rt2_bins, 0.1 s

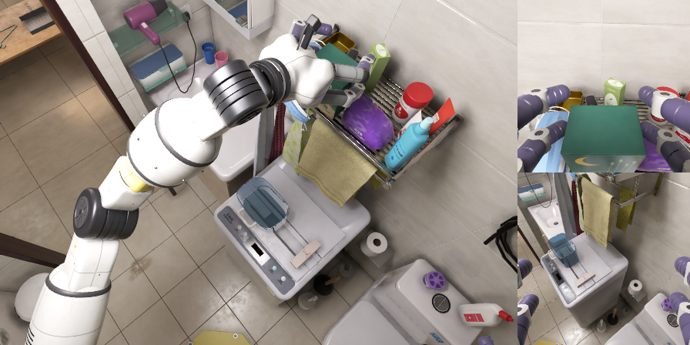R 479 -400 1492, 72 37 -59, 48 -88 3, 202, tips 29 -117 235, 29 116 235, -29 116 235, -29 -116 235. L 993 -5 1669, 85 -35 -38, -38 -92 0, 98, tips 29 62 235, 29 -62 235, -29 -67 235, -29 67 235. Camera 410 -55 2219, 39 16 -91, 41 -91 1

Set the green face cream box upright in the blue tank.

0 128 128 128 128 128 128 0 128 128 128 128 128 128 128 128 128 128 128 128 111 135 128 129 129 128 131 128 128 128 128 128 128 128 129 128 128 127 128
